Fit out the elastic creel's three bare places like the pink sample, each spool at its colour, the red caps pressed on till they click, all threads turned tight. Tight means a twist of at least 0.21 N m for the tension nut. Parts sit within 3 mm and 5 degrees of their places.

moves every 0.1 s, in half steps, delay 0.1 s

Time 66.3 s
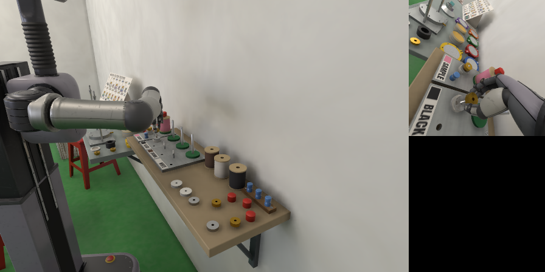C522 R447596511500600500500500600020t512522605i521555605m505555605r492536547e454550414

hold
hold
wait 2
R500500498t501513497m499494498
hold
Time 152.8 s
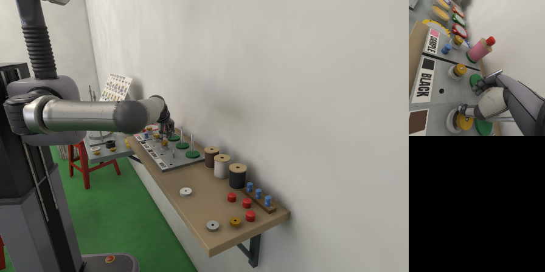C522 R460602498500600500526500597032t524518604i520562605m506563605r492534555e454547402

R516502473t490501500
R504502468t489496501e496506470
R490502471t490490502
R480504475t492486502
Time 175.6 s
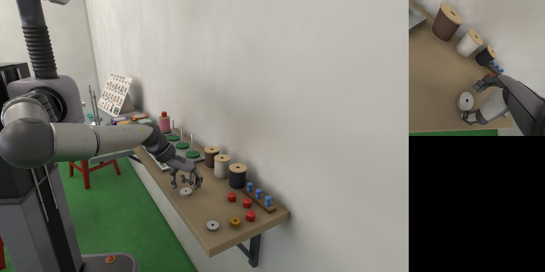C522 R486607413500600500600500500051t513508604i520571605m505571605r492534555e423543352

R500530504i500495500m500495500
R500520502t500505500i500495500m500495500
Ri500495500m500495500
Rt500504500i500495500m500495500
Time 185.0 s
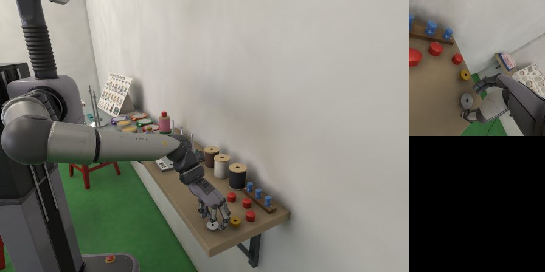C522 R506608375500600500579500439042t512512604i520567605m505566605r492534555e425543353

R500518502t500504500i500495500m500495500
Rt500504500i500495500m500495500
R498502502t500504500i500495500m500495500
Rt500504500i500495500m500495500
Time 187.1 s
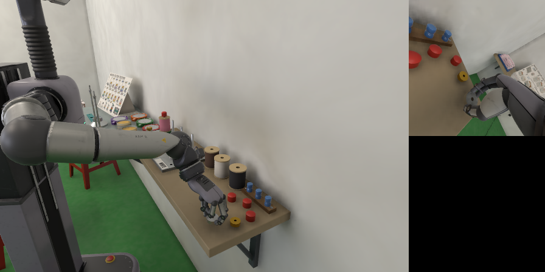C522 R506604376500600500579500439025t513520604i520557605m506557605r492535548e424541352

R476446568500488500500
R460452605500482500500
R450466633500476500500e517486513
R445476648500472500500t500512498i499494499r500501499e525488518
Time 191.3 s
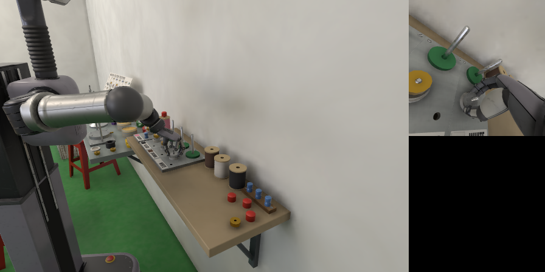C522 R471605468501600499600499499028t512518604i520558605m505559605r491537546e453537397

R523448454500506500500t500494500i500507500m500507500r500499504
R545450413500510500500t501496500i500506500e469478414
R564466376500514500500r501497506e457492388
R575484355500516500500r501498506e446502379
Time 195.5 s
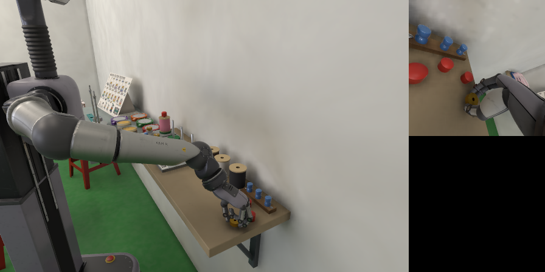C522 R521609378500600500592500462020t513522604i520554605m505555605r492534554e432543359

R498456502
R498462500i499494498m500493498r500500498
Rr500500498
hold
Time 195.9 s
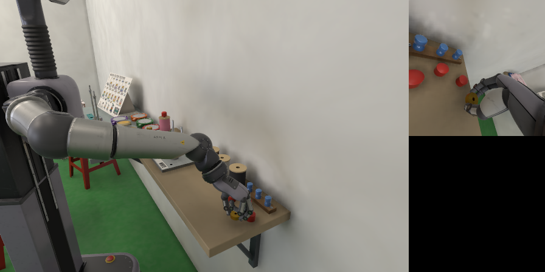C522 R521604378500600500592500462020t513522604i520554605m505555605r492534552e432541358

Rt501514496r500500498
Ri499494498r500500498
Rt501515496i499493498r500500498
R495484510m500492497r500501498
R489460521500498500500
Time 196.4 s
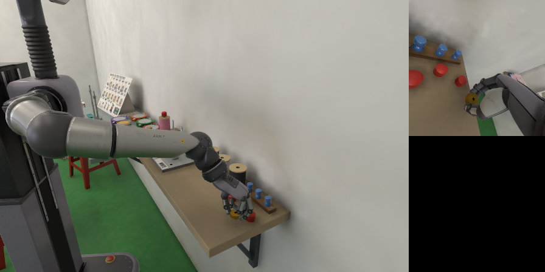C522 R521604378500600500592500462020t513522604i520554605m505555605r492534549e431541358

R473446550500494500500
R453446585500488500500
R435460618498482500500r500501499
R424474639498478500500e498484502
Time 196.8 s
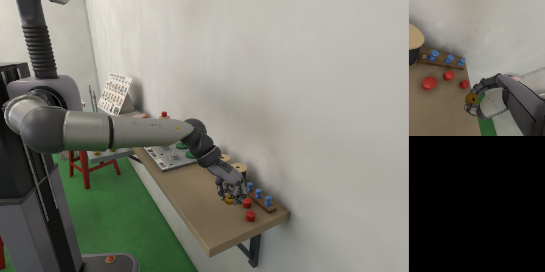C522 R517596386500600500594500465020t513522604i520554605m506555605r492535548e430538357

R419482647500476502500e509490509
R419486649500476502500
R419486649500474502500
R419488649500472500500
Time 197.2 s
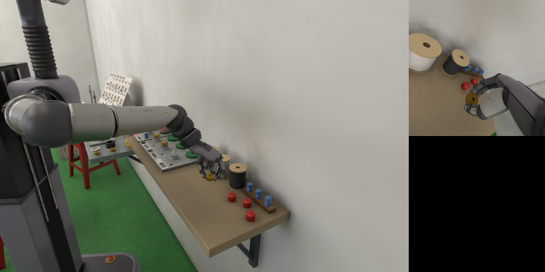C522 R502593412500600499598500480020t513522604i520554605m506555605r492536547e432535359

R419488649500472500500e539484544
R419488649500472500500
R417490649500472500500
R417488649500474500500
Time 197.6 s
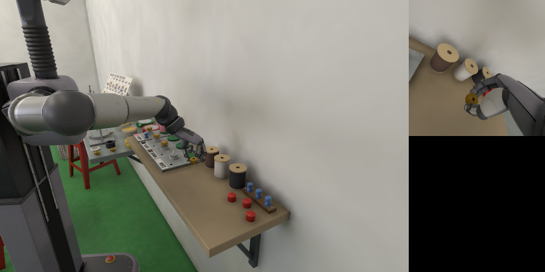C522 R489592436500600499600500495020t513522604i520554605m506555605r492536547e438532368

R419490649500476502500e556484591
R419490649500478502500
R426504635502480502500
R441524608502484500500
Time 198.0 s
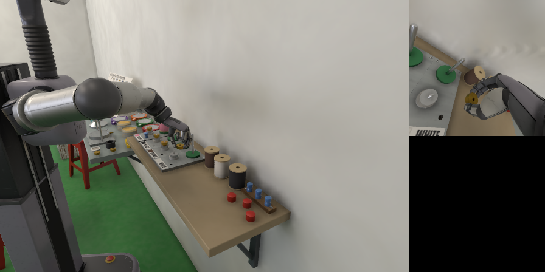C522 R476590460500600499600500508020t513522604i520554605m506555605r492536547e447529384

R458536573
R478534537
R491524517500498500500
R496514504
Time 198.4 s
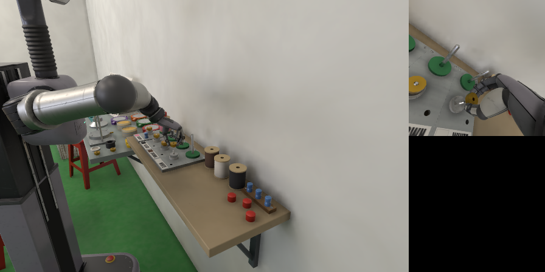C522 R471596469500600500599500512020t513522604i520554605m506555605r492536547e450531393

hold
R500502500
hold
hold
hold
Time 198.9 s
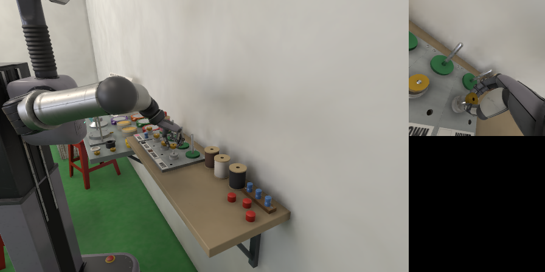C522 R471597469500600500599500512020t513522604i520554605m506555605r492536547e451531393

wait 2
R498498502e502518496
Re505548488
Re507574484
Re505586486
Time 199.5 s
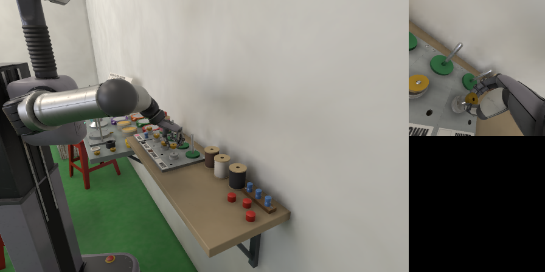C522 R471597469500600500599500512020t513522604i520554605m506555605r492536547e451537391

Re503590488
Re497592490
Re496590492
Re494572498
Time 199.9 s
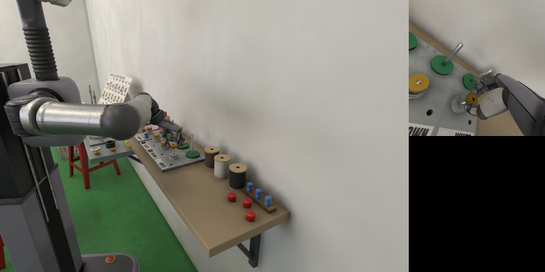C522 R471596469500600500599500513020t513522604i520554605m506555605r492536547e451551390

hold
hold
hold
hold
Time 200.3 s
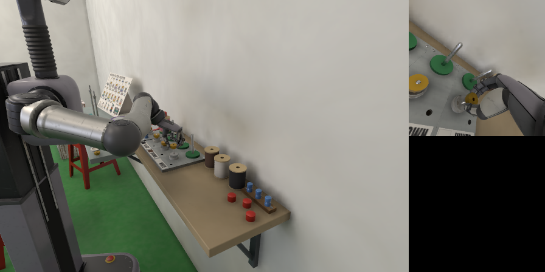C522 R471597468500600500599500512020t513522604i520554605m506555605r492536547e451557390

R498502502498500498500
R498506502496500496500
R498510502
R498512500496500498500
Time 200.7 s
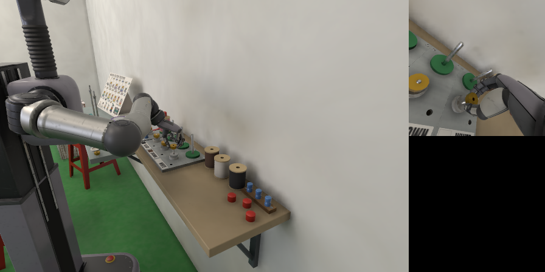C522 R471598469501600498599499512020t513522604i520554605m506555605r492536547e451557390

R498518500
R498520500
R498520502
R498514502500504500500
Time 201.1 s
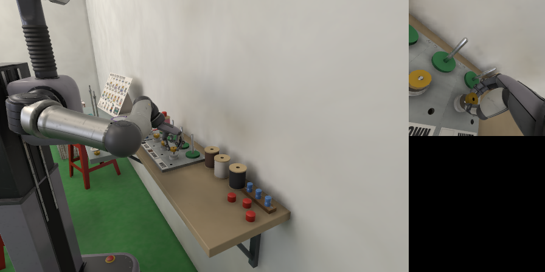C522 R471601468501600497599499512020t513522604i520554605m506555605r492536547e451558391

R498508502500528500500
R498504502500556500500e515482551
R498502502500580500500e521460573
R500500500500586500500e521442573
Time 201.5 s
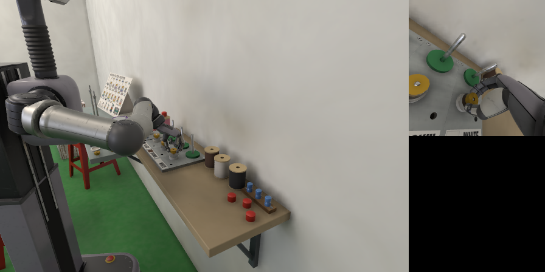C522 R471602469500600497599499489020t512522604i520554605m506555605r492536547e453556397

R498500500500564498500
R498500500
R498500500498514500500t504515496
hold
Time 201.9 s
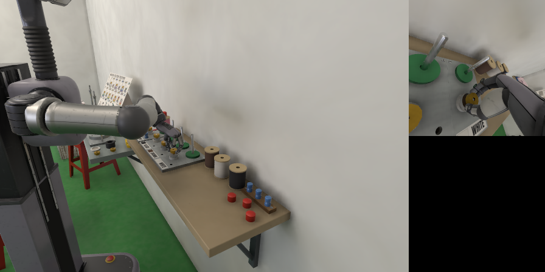C522 R471602469500600497593499462020t511522604i520554605m506555605r492536547e454551403

hold
R498500500500500500500
R502500498502500500500t501507498i499497499m500496498e500488492
R512500493506500500500t499500500i500499500m500499500e499482482
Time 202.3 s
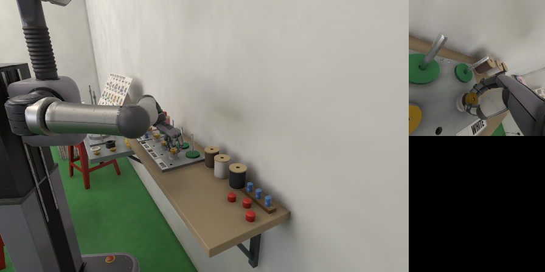C522 R471602468500600497592499461020t513522604i520554605m506555605r492536547e454551404

R520500495506500500500t500499500i500501500m500502500e497478486
R526500502t500498500i500503500m500504500e502478494
R530500506t500499499i500505500m500505500
R533500508502500498500t501500499i500507500m500506500r500499502
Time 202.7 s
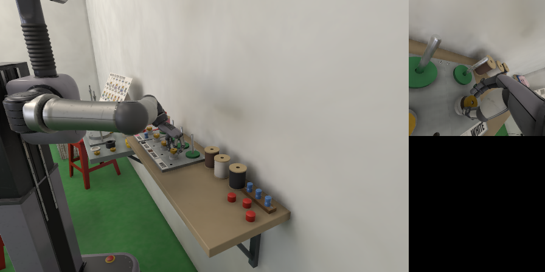C522 R473602468500600499592500462030t511514605i520555605m506557605r492536547e454548402

R532498500t502504499r500499504
R531498490t502507499i500504500r500498505
R525498480t501510499r500499505
R516498473t499512499r500499504
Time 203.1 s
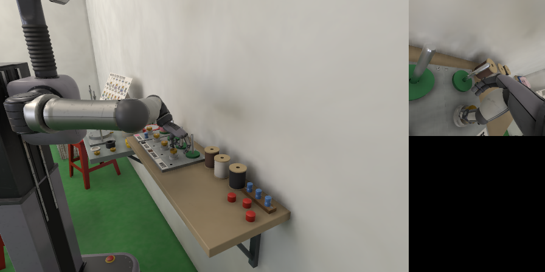C522 R478602469500600500592500462041t517508604i520562605m506562605r492534552e454546402

R504498468t496513499r500500503
R492500466t493511499
R482500471t490510500r500500501
R473500480t488504500
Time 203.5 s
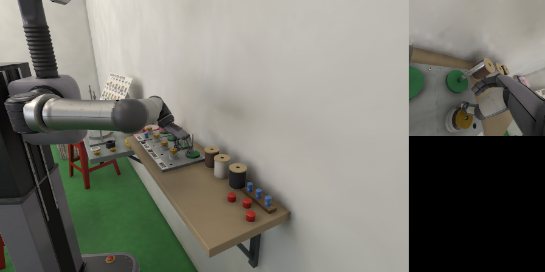C522 R479602464501600500592500461025t519524603i520562605m506562605r492534555e454545398

R466500496t489497501
R469500510t491493501
R475500522t494489501e503494520
R484500529t498487502e506486530
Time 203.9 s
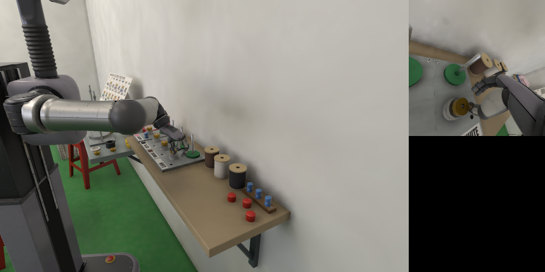C522 R475602463500600500592500461023t507527602i520562605m506562605r492534555e453545397

R494500532t501487502e504484532
R506500532t504488502
R516500527t507492501
R525498516t510497501
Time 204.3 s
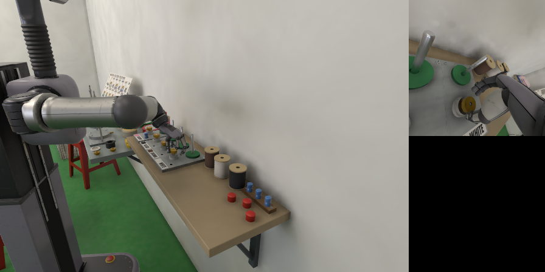C522 R474602468500600500592500462040t503509604i520562605m506562605r492534555e454543403

R528498506500500500500t512502501
R530498494t512506501
R525498482t509510500
R516498475t505513500
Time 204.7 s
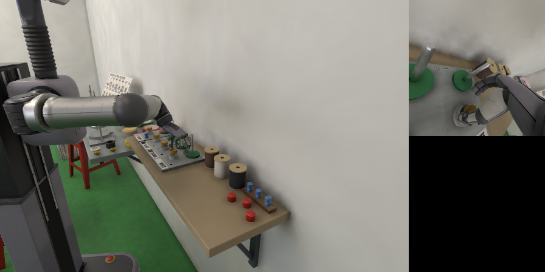C522 R478602468500600500592500462045t517505605i520562605m506562605r492534555e454543403

R504498472t500515499
R492498470t496514499
R482500473t492511499
R473500480t490506500
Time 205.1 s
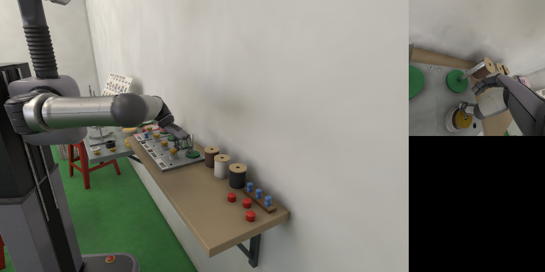C522 R479602464500600500592500461027t525522603i520562605m506562605r492534555e454542399

R468502494t488499501e500506496
R466502508t490493502i500501501e502512506
R471502522t489488502e503508520
R480502529t492483502e506506526
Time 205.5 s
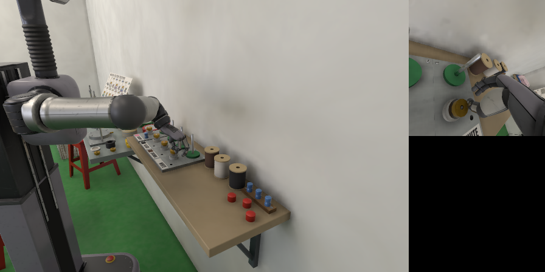C522 R476602463500600500592500461018t513531602i520563605m506562605r492534555e453542398

R490502535t496480503e504504530
R502500536t501478503e506504528
R514500531t505483502
R525498518t509491501
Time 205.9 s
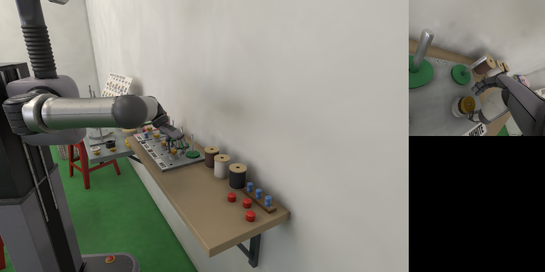C522 R474602468500600500592500462041t503509604i520563606m506562605r492534555e454543403

R528500504t511498501
R528500492t511503501
R521498483t508507501
R512498475t505511500
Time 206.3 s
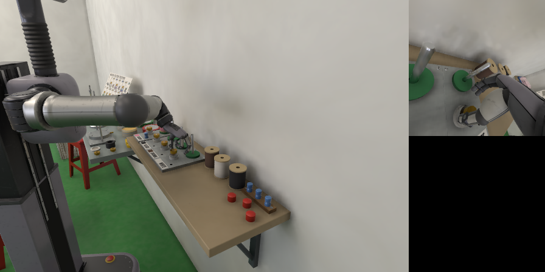C522 R478602468500600500592500462049t516501604i520563606m506562605r492534555e454543403

R504500472t501514500
R492500470t498516500
R482500473t493516500
R475500478t489515499
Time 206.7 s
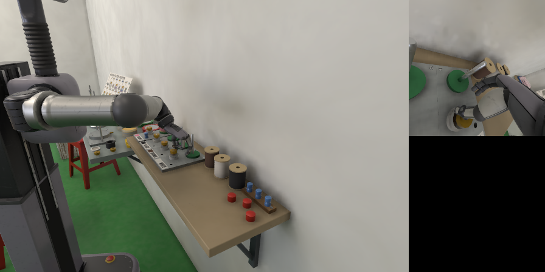C522 R478602465500600501592500461038t528512604i520563606m506562605r492534555e454542399

R465502484e498504492
R455502491t481505500e500508496
R452502499t481496501
Rt482486503
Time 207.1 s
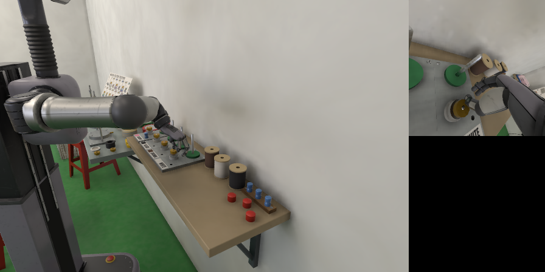C522 R474602463500600500592500460015t516535600i520563606m506562605r492534555e454542398

Rt487480504
Rt493482502
Rt503492501
Rt507498501
